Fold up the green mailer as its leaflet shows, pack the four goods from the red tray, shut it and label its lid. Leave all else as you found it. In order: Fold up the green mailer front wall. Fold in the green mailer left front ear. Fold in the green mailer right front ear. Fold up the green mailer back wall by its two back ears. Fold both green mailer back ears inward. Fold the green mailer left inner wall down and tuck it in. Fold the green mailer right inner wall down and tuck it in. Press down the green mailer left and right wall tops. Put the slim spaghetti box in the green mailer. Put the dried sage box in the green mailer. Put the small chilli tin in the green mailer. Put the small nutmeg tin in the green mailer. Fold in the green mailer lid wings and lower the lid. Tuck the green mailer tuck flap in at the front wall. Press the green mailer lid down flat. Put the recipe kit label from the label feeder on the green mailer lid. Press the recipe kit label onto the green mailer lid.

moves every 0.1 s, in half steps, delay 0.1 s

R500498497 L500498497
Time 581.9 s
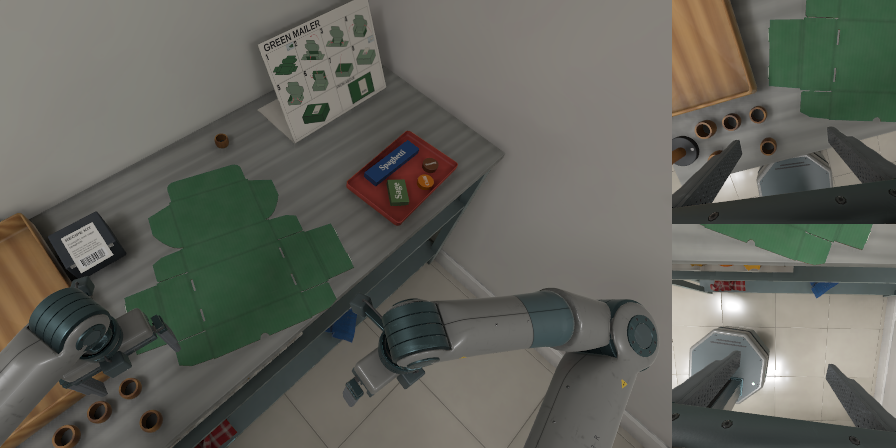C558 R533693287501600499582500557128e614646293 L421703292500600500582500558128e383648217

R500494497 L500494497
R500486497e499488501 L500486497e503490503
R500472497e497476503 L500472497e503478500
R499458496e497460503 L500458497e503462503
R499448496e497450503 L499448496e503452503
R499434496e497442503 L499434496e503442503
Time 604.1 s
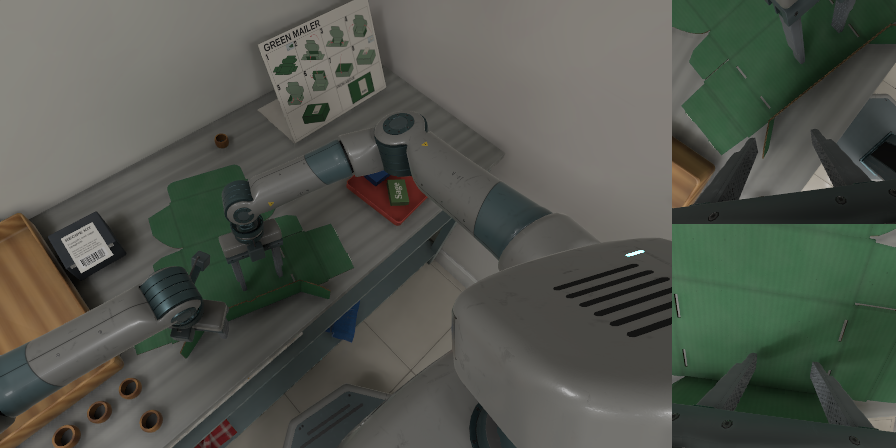C558 R471737351509598483591499542080e543642383 L443715312496599511600505498080e385638246

R534504454530500516500 L440572454503434495500
R522514464523500511500 L466606471502458496500
R513530478 L482622486
R506530492 L476598497
L457556506
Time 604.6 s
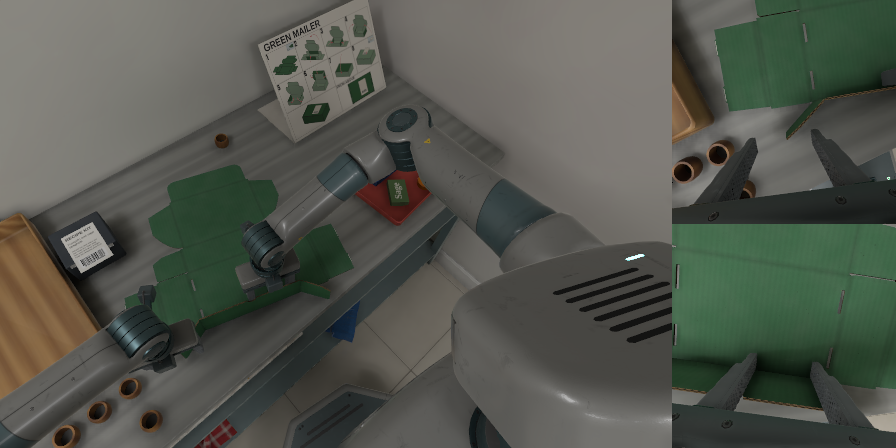C558 R477740343499600503591500542080e545641384 L430731303495599511591500541080e385644229

L439518522e497488500
L434504537
L445498552
L457498560
L477498574492500494500
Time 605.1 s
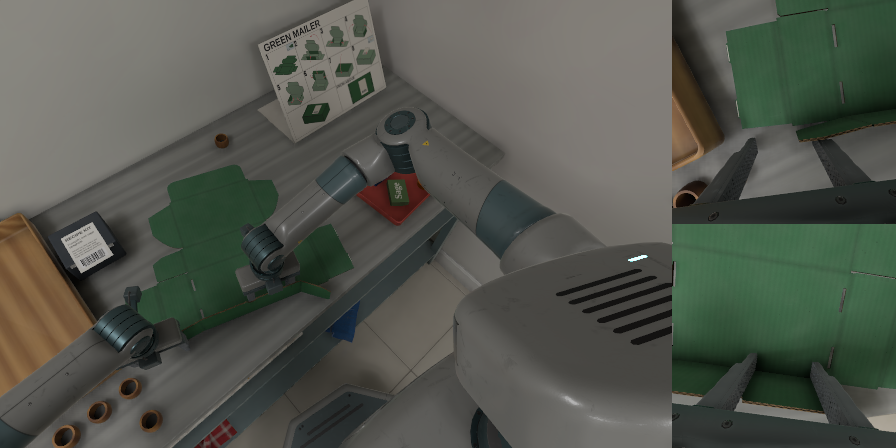C558 R477740343499600503591499542081e544641384 L419738308495599511591500541080e385644229

L497498586483500483500
L523496592473500476500
L551496584470500476500
L569496565476500482500
L576496542e529512584
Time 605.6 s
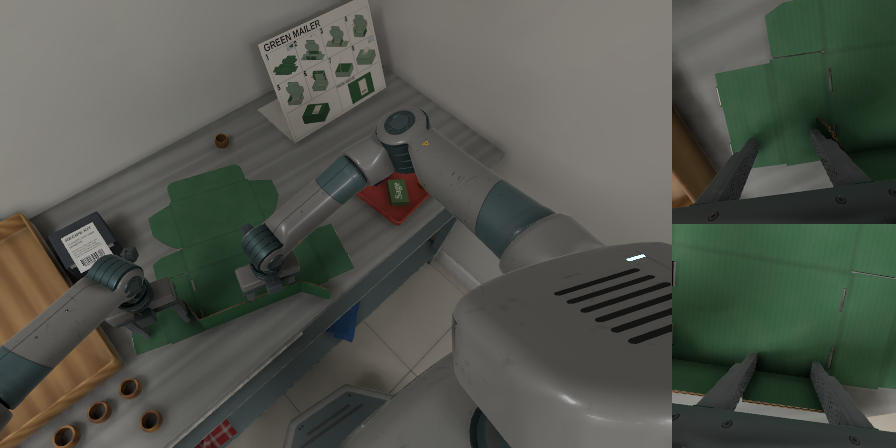C558 R477740343499600503591499542081e544641384 L419738325507600498591494542080e388646249

L574498517497500503500
L572498500504500510500
L563498487506500513500
L551498482504500513500
L534498483502500509500
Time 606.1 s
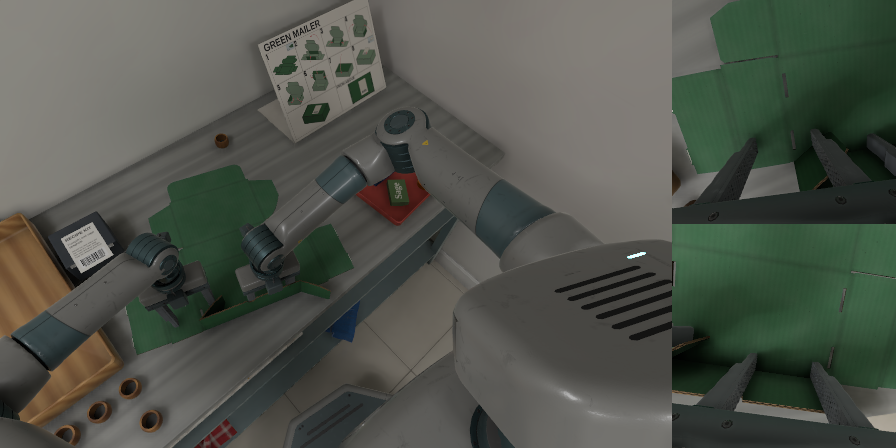C558 R477740343499600503591499542081e544641384 L434738329507600494591497542080e392648260

L519500491
L507512496500500503500
R501512499 L503528497
R501468501500500503500 L501530499
R501412504503500503500
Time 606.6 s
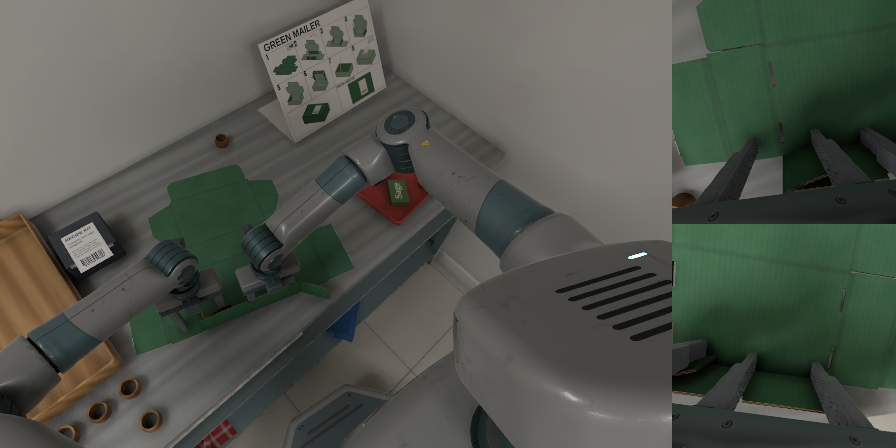C558 R477740343499600503591499542081e544641384 L438739327502600495591500542080e393650261

R507360507504500504500
R521340508505500503500
R565374504
R615420497503500500500e583442539
R655464493503500500500e607466539
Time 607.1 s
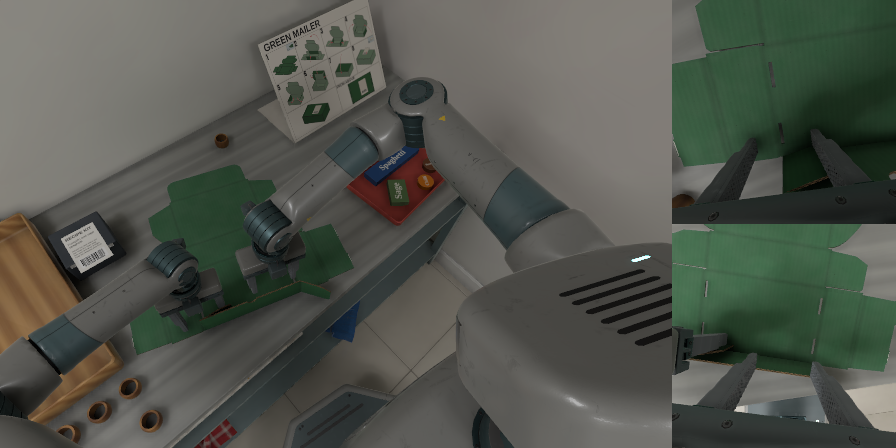C558 R481716344497600506591501542080e548626389 L438739327502600495591500542080e393650261

R671490490504500502500
R652530490
R618578491503500500500
R573626494504500499500
R534650496
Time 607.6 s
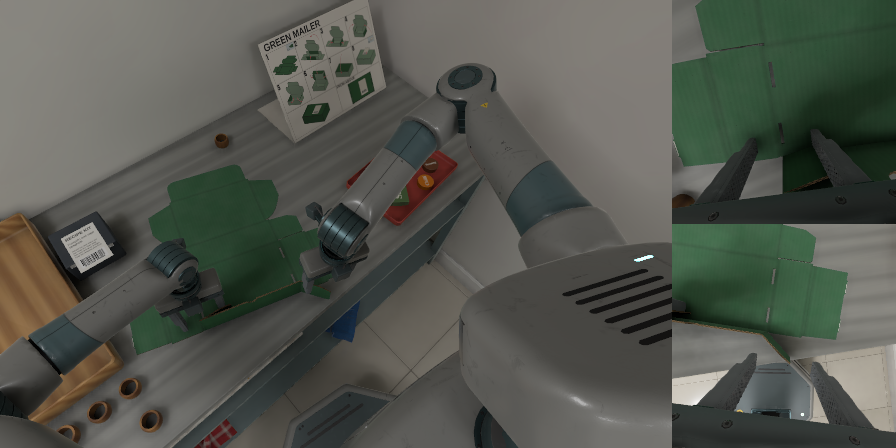C558 R511716342495599509591501542080e571626395 L438739327502600495591500542080e393650261

R513622496503500500500
R503570497
R501524499
hold
hold
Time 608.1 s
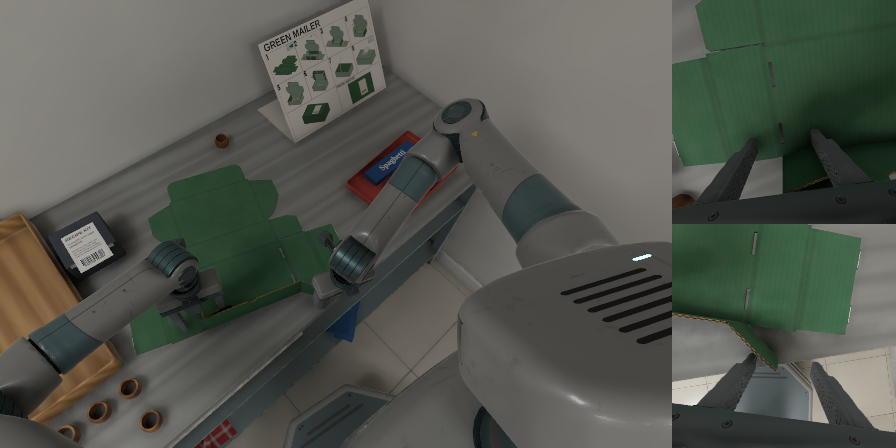C558 R516738342495599511591500542080e574642393 L438739327502600495591500542080e393650261

hold
hold
hold
R499500501
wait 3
R512500522e517484507
R523502544501500499500
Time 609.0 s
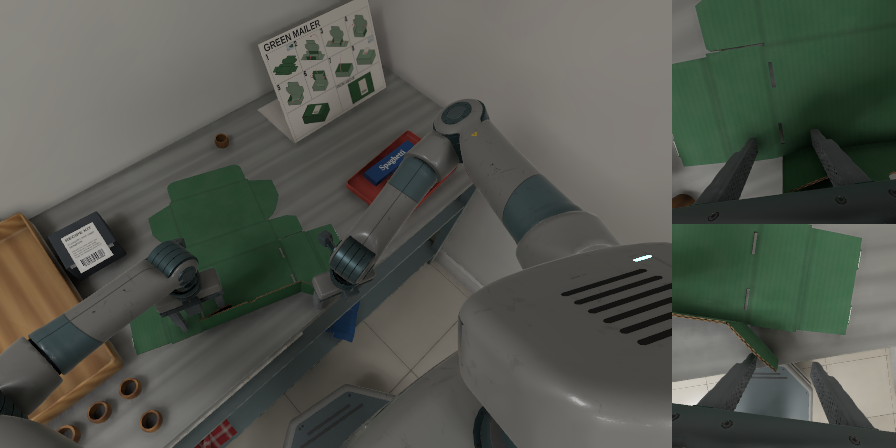C558 R516738342495599511591500542080e574642393 L438739327502600495591500542080e393650261

R525500567
R514500576
R497498578
R482500573497500500500
R458500567486500499500
